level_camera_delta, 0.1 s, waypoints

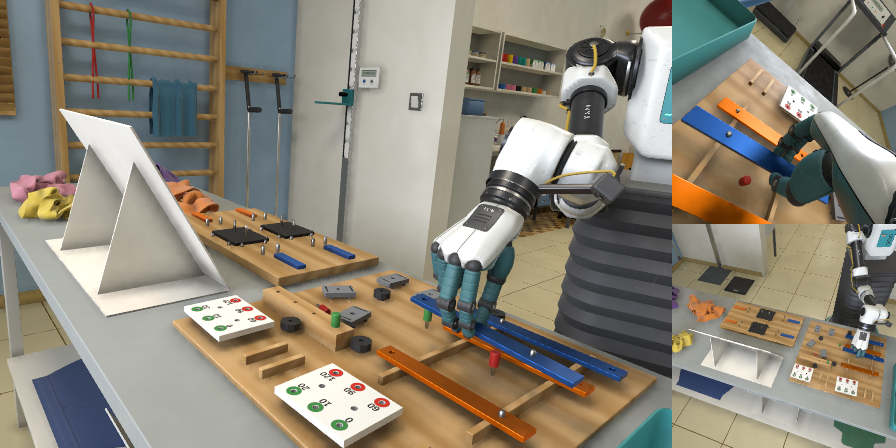R 176 238 533, 0 100 0, -77 0 -64, 19, tips 15 29 124, 23 63 125, 6 63 125, -10 41 57, -22 41 52. Base. Camera 315, 2 24 97, 100 -7 0

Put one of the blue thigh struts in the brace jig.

R500497500500499499486t501518494i498491497m499491496r500500500l500500500 B500500500
